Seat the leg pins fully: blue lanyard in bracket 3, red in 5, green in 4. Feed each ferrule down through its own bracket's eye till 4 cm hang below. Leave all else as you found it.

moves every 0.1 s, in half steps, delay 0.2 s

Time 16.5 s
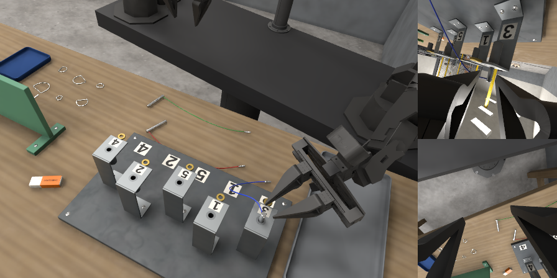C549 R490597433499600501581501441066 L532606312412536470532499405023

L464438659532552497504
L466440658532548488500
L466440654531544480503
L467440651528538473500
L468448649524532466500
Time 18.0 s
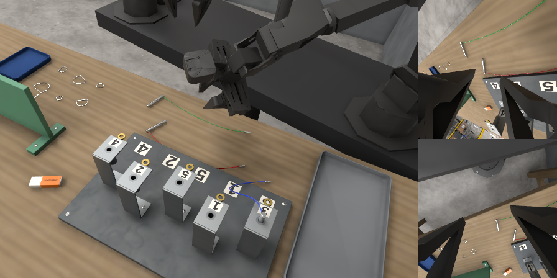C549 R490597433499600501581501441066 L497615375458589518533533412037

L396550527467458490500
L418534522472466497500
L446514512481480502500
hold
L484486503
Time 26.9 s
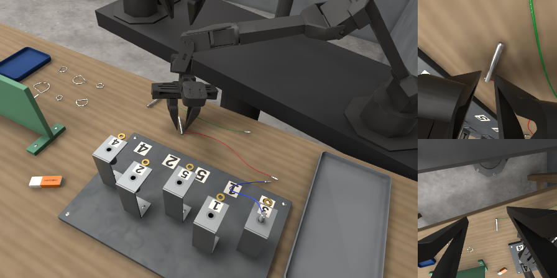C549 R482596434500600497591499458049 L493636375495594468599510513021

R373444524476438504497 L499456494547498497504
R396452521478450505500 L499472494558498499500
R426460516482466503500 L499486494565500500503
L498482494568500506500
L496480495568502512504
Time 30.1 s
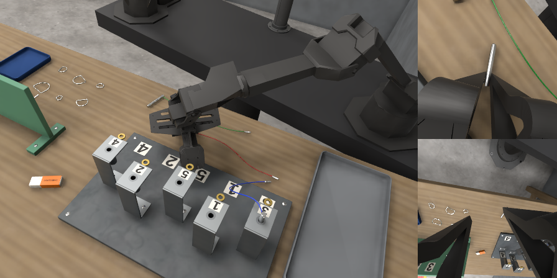C549 R461592438500599488600500496046 L493638375490589545599504514007

hold
hold
hold
L489424500486504513500
L490414502473510514500
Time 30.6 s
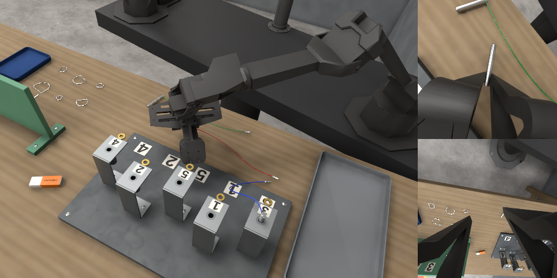C549 R461592438500599488600500496046 L493634375490589545599505513007

L491392508452518514500
L491370515434528513500
L493354518419534513500
L494346522412538512500
L496346521408540514500
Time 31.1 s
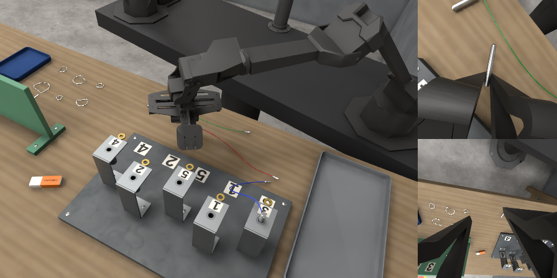C549 R461592438500599488600500496046 L493627376494598518600506499007

L497346519407540516500
L490338513407538521500
L484330509407536527500
L476324504408534533500
L471322499410534539500
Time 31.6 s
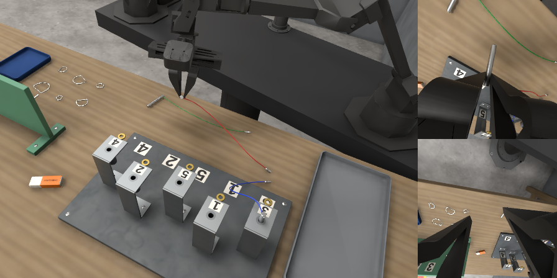C549 R461592438500599488600500496046 L492608378487591461595500470007

L476336475420526537500
L485366445432516534500
L497428408447500523500
L506482378460488513500
L521504356473478507500
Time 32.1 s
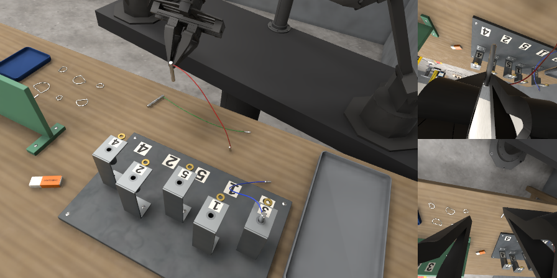C549 R461592438500599488600500496046 L487591373466557425590496456007

L533508344482472503500
L542510345489470500500
L546506349493470499500
L542502364495474498500
L532502382497480499500
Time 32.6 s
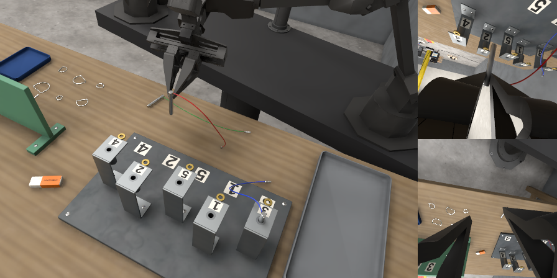C549 R461592438500599488600500496046 L492594345479547414596492472007

L520496409
L507488436
L499484463
hold
hold
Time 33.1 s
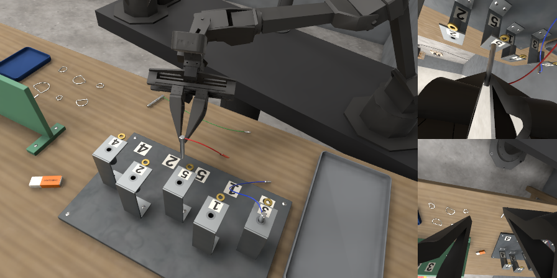C549 R461592438500599488600500496046 L496597329488547413598490481007

L496480495498500505500
hold
hold
L495480483495500504500
L494480470493500503500
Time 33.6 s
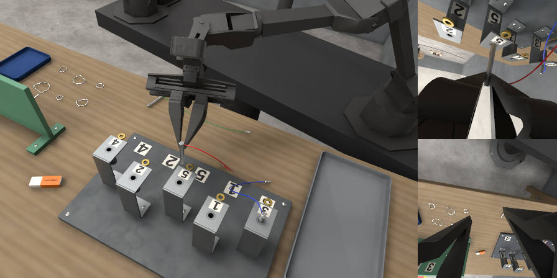C549 R461592438500599488600500496046 L496597328488547413598490481007

L495480459490500502500
L496482456490500502500
L498482464
L497484473495500504500
L497490484
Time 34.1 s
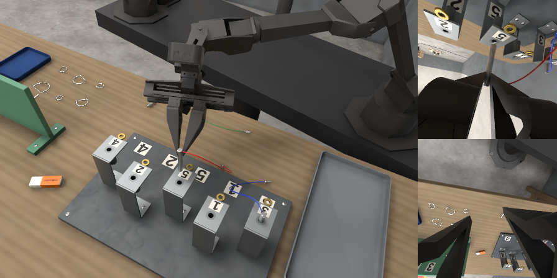C549 R461592438500599488600500496046 L495598323489545411598488482007

L501498491497500503500
L500498496
hold
hold
L500490496
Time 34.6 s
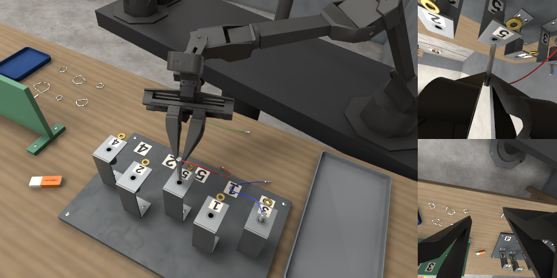C549 R461592438500599488600500496046 L495599321489544411598489482007

hold
hold
L499492494
L499496494
L499502492
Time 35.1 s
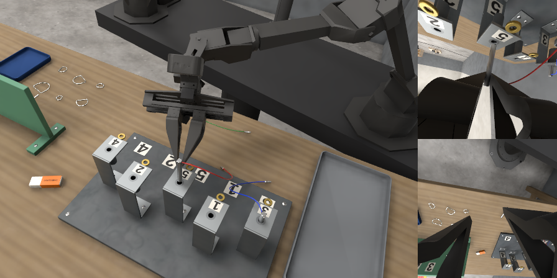C549 R461592438500599488600500496046 L495600321489544411598489482007

L499508494
L500522500499502498500
L501536506502502495500
L499546509502502495500
L499552507501500493500
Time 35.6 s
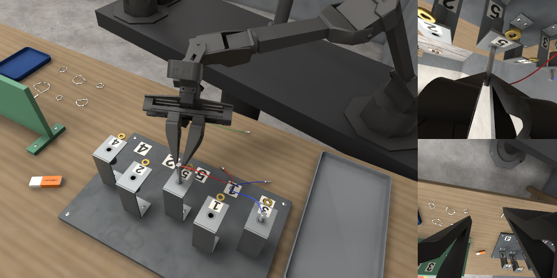C549 R461592438500599488600500496046 L495603321489544411598488482007

L499556507
L499564507
L501556506
L499534507503502497500
L498510505500504500500
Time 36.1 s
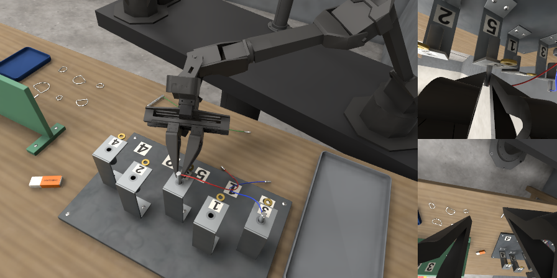C549 R461592438500599488600500496046 L495610321490543410598488483007

L494486502496504502500
L494480502
L494480502499504503500
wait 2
L494480502499504503511
R497474503
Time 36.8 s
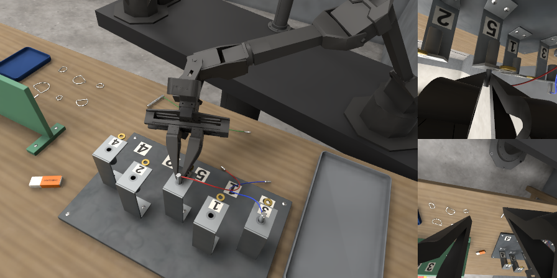C549 R461592438500599488600500496046 L495610321489542410598488483007

hold
hold
R491474510492496497500 L501466506498500505500
R476476521492492497500 L505440517498498510500
R454480539492484497500 L508424534497500508500
R427484558492478497500 L510412553497504499500
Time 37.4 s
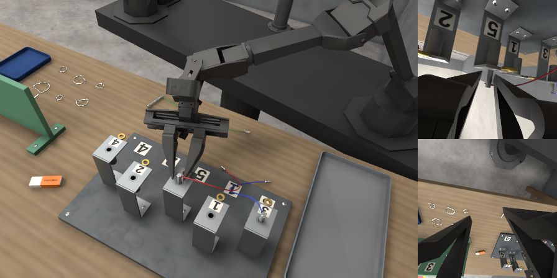C549 R459592439500599488600499499046 L495610322489542410597487482018

R417486566492476497500 L508402569498514486503
R424486561491478499500 L506402580498524470500
R445486545491486499500 L507406586500532459503
R471484528 L507406588499536452500
R487482514493498499500 L507404588500538450500
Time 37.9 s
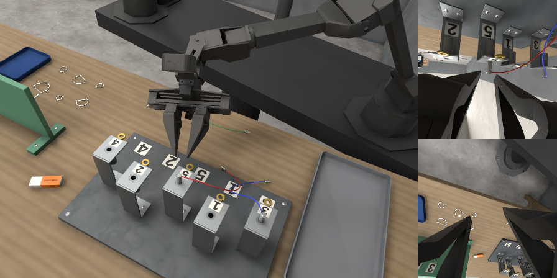C549 R447593449503599488599499514046 L495604333488544411591469472023

L505398587501540452500
L503398588500542454504
L504396585501544456500
L507396586501546456500
L509400586501546456500
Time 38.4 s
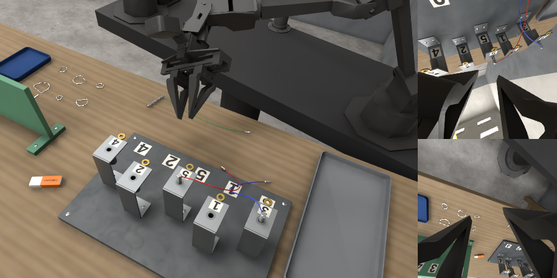C549 R445593450503599488599499514046 L496596351483552416554434448027

L508402584499546457505
L508404584500548459500
L507406582500550459500
L506406580500552459500
L503420577499552457504
